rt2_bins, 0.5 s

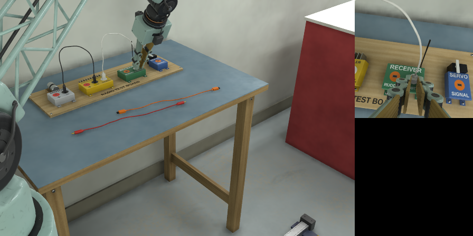R 837 668 70, 0 47 -88, 100 0 0, 13. Camera -51 -632 783, 55 65 -53, 77 -64 0

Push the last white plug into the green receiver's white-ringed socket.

0 128 128 122 128 128 128 255
